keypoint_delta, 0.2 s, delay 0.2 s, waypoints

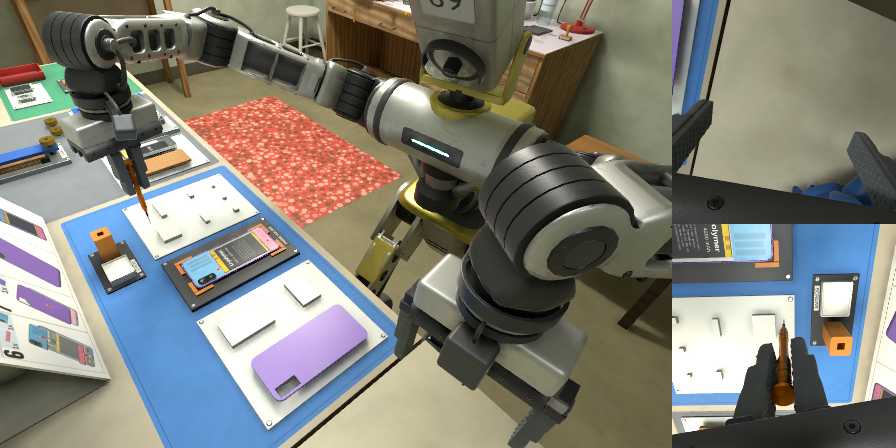R -298 370 499, 0 100 0, -62 1 -78, 13. L 126 346 171, 0 100 0, 73 0 -68, 110. Base. Camera 523, 3 66 75, 100 -4 0

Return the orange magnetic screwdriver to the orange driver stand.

R474500495484500491516500504 L499501500 B500500500
